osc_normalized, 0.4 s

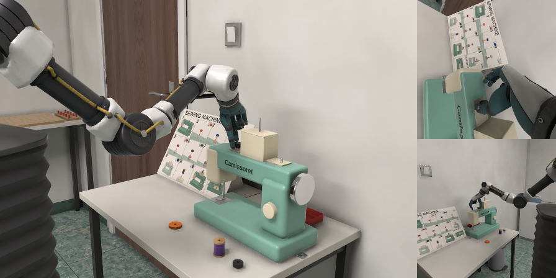R 629 -346 257, 11 -21 -97, 89 46 0, 55, tips 19 10 125, 24 80 125, 6 79 125, -10 41 66, -21 39 59. Base. Camera -429 -879 559, 84 49 -24, 51 -86 1

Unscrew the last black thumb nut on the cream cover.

[-0.012, -0.114, 0.001, 0.000, 0.000, 0.000, 0.02, -0.012, 0.017, -0.004, 0.000, 0.000, 0.000, 0.000, 0.000, 0.000, 0.000, 0.000, 0.000, 0.000, 0.000, 0.000, -0.001, 0.000, -0.001]
